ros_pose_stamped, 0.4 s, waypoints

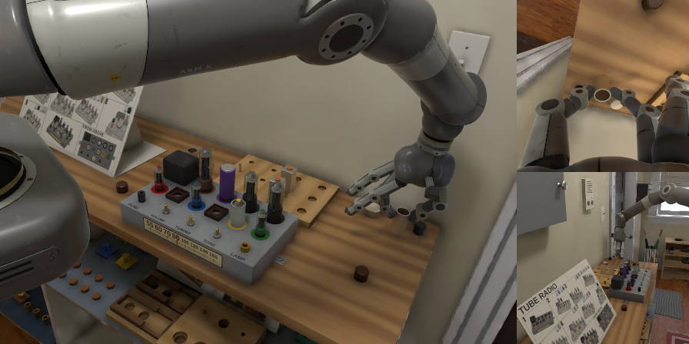R 788 -116 81, 7 12 -99, -63 77 5, 22, tips 0 -25 175, 30 110 168, 0 21 177, -30 111 167. Base. Camera 53 -463 610, 57 63 -52, 77 -63 7
pose: {position: {x: 0.7880, y: -0.1157, z: 0.0812}, orientation: {x: -0.332, y: 0.941, z: 0.047, w: 0.054}}
gripper: {position: 0.0223}
thumb: {thumb_x: 0.0000, thumb_y: -0.0247, thumb_z: 0.1748}
index: {index_x: 0.0303, index_y: 0.1102, index_z: 0.1683}
middle: {middle_x: 0.0000, middle_y: 0.0209, middle_z: 0.1771}
ring: {ring_x: -0.0303, ring_y: 0.1111, ring_z: 0.1670}
base: {forward: 0.0000, left: 0.0000, turn_left: 0.000}

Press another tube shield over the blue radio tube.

pose: {position: {x: 0.7359, y: -0.0658, z: 0.1409}, orientation: {x: -0.377, y: 0.923, z: 0.051, w: 0.052}}
gripper: {position: 0.0078}
thumb: {thumb_x: 0.0000, thumb_y: 0.0010, thumb_z: 0.1631}
index: {index_x: 0.0303, index_y: 0.0992, index_z: 0.1750}
middle: {middle_x: 0.0000, middle_y: -0.0193, middle_z: 0.1561}
ring: {ring_x: -0.0303, ring_y: 0.0985, ring_z: 0.1737}
